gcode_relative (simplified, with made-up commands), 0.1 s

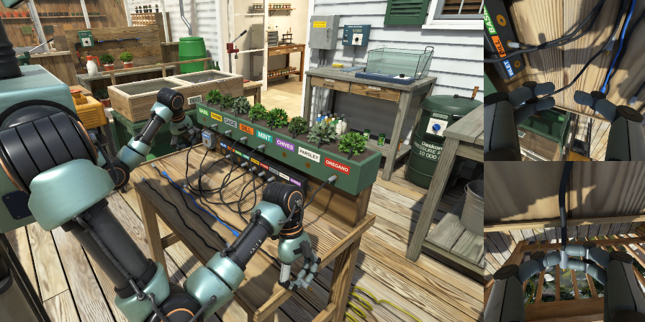R 467 -421 40, 5 -27 -96, 100 1 5, 6, tips 0 -13 130, 12 9 130, -12 10 132. L 561 261 155, 32 23 -92, -95 6 -31, 24, tips 0 21 129, 12 -21 131, -12 -20 130. Base. Camera 66 -695 629, 56 69 -47, 77 -64 -3

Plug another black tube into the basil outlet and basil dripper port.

T1 G91 G1 X-2.0 Y-0.1 Z1.0 A0.0 B-0.3 C0.0 S0.0
T2 G91 G1 X-2.2 Y0.0 Z1.3 A0.0 B-0.2 C0.0 S24.5
M100 (base) -22.8 0.7 0.1
